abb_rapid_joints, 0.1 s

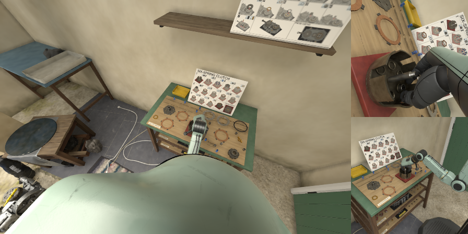R joints -8 -1 114 -3 -71 -29, 558 45 65, 21 -31 -93, 87 48 3, 9, tips 19 36 149, 21 76 150, 8 53 84, -13 49 80. Torso joints 678. Base. Camera 55 21 834, 53 25 -81, 43 -90 0
MoveAbsJ [-7.6,-0.9,114.1,-3.2,-70.8,-28.7], vmax, fine, tool0;
g_MoveTo 9.3;
Set_thumb [19.4,36.1,149.1];
Set_index [20.7,76.4,150.3];
Set_middle [8.3,52.7,84.5];
Set_ring [-13.4,48.7,79.5];
Set_torso [677.8];
Set_base [0.0,0.0,0.0];

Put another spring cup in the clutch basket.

MoveAbsJ [-7.4,0.3,116.7,-3.0,-74.5,-29.0], vmax, fine, tool0;
Set_thumb [20.1,36.1,149.0];
Set_index [20.5,76.2,150.3];
Set_middle [8.3,52.7,86.8];
Set_ring [-13.3,48.8,79.9];
